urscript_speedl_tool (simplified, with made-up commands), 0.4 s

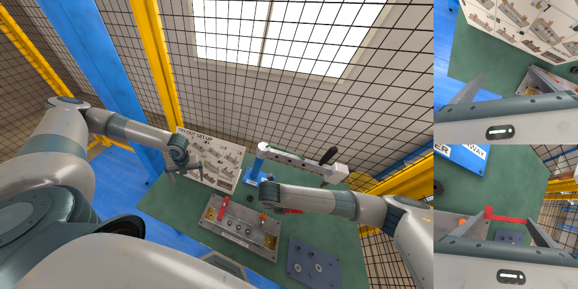R 325 689 232, 57 82 7, 81 -54 -22, 118. L -146 656 363, 0 100 0, 99 0 15, 128. Base. Camera 1668, 0 73 68, 100 0 0

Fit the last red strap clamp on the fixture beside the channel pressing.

right: speedl(in_tool([-0.044, -0.042, -0.135, -0.22, -0.40, -1.19]), a=5)
right: rq_move(40)
left: speedl(in_tool([-0.001, -0.001, 0.000, 0.00, 0.00, 0.00]), a=5)
left: rq_move(0)
set_base([0.000, 0.000, 0.000])
